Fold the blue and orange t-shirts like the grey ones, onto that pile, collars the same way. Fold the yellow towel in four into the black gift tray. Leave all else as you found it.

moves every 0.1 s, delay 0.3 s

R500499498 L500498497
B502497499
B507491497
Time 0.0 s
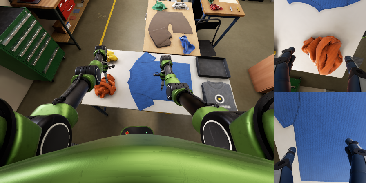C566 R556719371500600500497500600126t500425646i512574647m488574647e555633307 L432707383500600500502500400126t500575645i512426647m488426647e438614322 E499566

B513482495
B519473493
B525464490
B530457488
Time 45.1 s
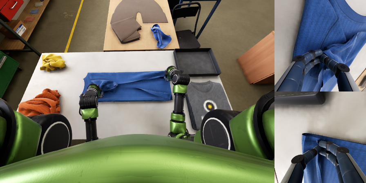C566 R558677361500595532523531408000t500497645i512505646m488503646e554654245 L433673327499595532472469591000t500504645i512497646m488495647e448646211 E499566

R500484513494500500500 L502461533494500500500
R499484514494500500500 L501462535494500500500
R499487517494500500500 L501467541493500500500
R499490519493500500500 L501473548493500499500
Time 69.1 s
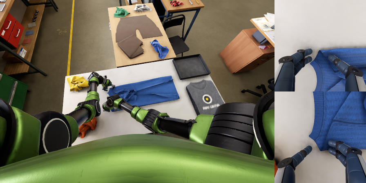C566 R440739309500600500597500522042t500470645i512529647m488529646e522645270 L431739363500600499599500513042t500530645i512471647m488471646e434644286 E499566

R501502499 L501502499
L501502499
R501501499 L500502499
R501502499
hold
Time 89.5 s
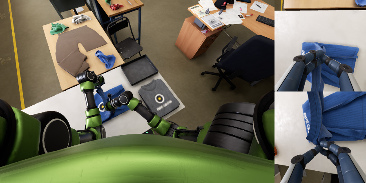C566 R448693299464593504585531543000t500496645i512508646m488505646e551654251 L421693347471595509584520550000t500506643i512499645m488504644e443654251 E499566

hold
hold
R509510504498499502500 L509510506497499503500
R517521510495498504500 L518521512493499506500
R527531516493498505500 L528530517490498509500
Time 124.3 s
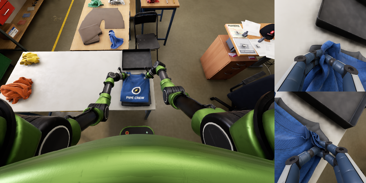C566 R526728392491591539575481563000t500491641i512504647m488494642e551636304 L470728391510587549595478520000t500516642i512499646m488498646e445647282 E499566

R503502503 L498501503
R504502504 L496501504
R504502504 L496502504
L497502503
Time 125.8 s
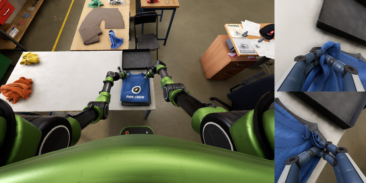C566 R527728394491591539575481563000t500491641i512504647m488494642e551633307 L468728393510587549595478520000t500516642i512499646m488498646e445645285 E499566

R503501498t500469503i500525500m500529501 L496500498t500520502i500476500m500468502
R502503496t500472501i500512499m500513499 L496501498t500508501m500469501
R502503496t500475501 L496502498t500501500i500495500m500472500
R501504496499500499500t500478501 L496503498m500476500
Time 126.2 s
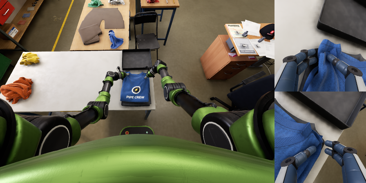C566 R528728395491591540575480563031t500477643i512526647m488525647e551633307 L467728394510587549595478520038t500532645i512473647m488481644e444645285 E499566

R501504496 L496500500m500499501
R501505496 L496498500m500510501
R501505495 L496497499m500513501
R502500493 L496492497
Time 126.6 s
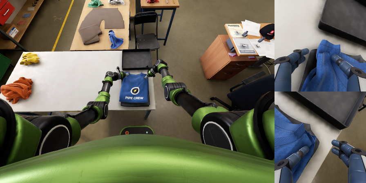C566 R529727396490591540576481562060t500460644i512538646m488538646e552633308 L466728393510587549595478520066t500539646i512462647m488451645e444645285 E499566

R503494490t500488500 L495487495
R503489489t500491500 L495483494
R504484489t500496500 L495481493
R505480491t500501501 L495480492
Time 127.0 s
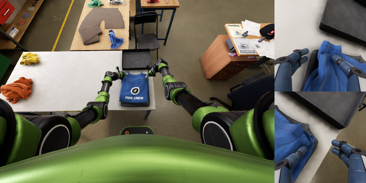C566 R530726396490592539576481563065t500456645i512538646m488538646e552632308 L465728393510587549595478520061t500539646i512462647m488461646e443646284 E499566

R506478491t500508501 L494479491
R510472488t500511500 L490472487
R514464484t500510499 L484464481
R518458480 L479458477
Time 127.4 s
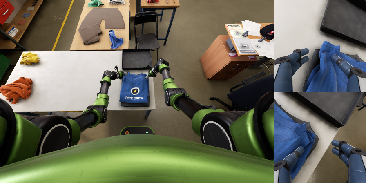C566 R532722393491592539575481563072t500449645i512538646m488538646e553638300 L463722391510587549595478520060t500539646i512462647m488462646e443648278 E499566

R519455478t500503500 L478455474
R519454477 L478454473
R518457479 L479457475
R513469485 L484469482
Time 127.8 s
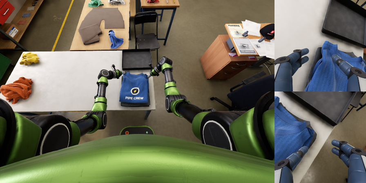C566 R536709388491592539575480563061t500460645i512538646m488538646e555644289 L458709385510587549595478520060t500539646i512462647m488462646e442651267 E499566

hold
R503494497
hold
hold
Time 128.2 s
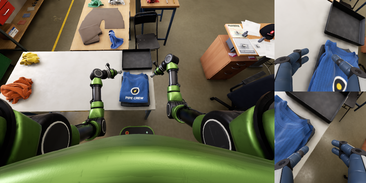C566 R542698382491591539576480562060t500461645i512538646m488538646e556646285 L452697379510587549595478520060t500539646i512462647m488462646e442652262 E499566

hold
hold
hold
R499499498 L500499498
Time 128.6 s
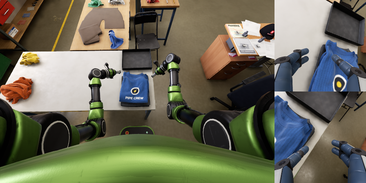C566 R542696382491592539576480562060t500461645i512538646m488538646e556647284 L451696378510587549595478520060t500539646i512462647m488462646e442652261 E499566

hold
hold
R500499498
hold
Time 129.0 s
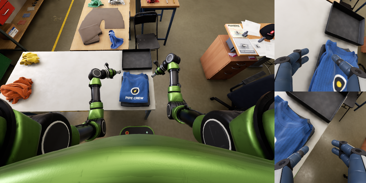C566 R542696382492592539576480562060t500461645i512538646m488538646e556647284 L451696378510587549595478520060t500539646i512462647m488462646e442653261 E499566

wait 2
R500497499 L500497499
R500490499e500491502 L500491499e500491502
R500481499e500482502 L500481499e500482502
R500474499e500474502 L500474499e500475502
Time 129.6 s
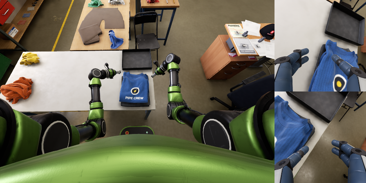C566 R542696381492592539576480562060t500461645i512538646m488538646e556647284 L451696377510587549595478520060t500539646i512462647m488462646e442653261 E499566

R500472499e500472502 L500471499e500473502
R500475499e500473502 L500475498e500473502
R500483499e500480502 L500483499e500481502
hold
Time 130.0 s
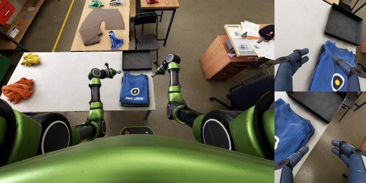C566 R542695381492592539576480562060t500461645i512538646m488538646e556646284 L451695377510587549595478520060t500539646i512462647m488462646e442651261 E499566

hold
hold
hold
hold
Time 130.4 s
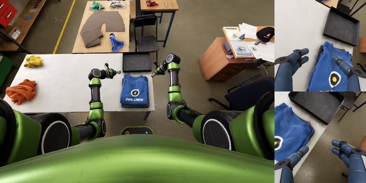C566 R542696381492592539576480563060t500461645i512538646m488538646e556647284 L451696377510587549595478520060t500539646i512462647m488462646e442653261 E499566

hold
B500502500
B500505500
B501510500
B501515500
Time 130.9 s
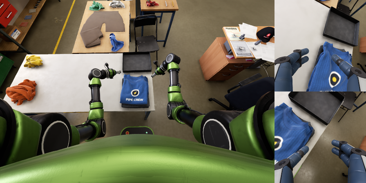C566 R542696381492592539576480563060t500461645i512538646m488538646e556647284 L451696377510587549595478520060t500539646i512462647m488462646e442653261 E499566

L498500499 B501521500
B501525500
B501529501
B502534501
